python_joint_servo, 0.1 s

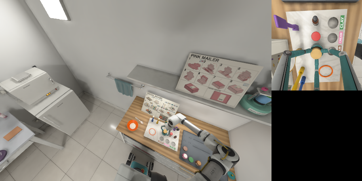R joints 84 45 -106 95 -96 70 87, 497 -165 78, 0 2 -100, -82 58 1, 37, tips 0 -27 199, 20 12 199, -22 12 200. Torso joints 440. Base. Camera 55 21 1164, 62 25 -74, 36 -93 0
arm.servo_j([1.474, 0.778, -1.844, 1.655, -1.672, 1.224, 1.516])
arm.gripper.move(0.037)
arm.move_thumb(0.000, -0.027, 0.199)
arm.move_index(0.020, 0.012, 0.199)
arm.move_middle(-0.022, 0.012, 0.200)
torso.move(0.440)
base.move(0.000, 0.000, 0.000)

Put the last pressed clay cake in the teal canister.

arm.servo_j([1.474, 0.769, -1.846, 1.649, -1.672, 1.234, 1.520])
arm.gripper.move(0.022)
arm.move_thumb(0.000, -0.019, 0.198)
arm.move_index(0.010, 0.006, 0.196)
arm.move_middle(-0.011, 0.007, 0.197)
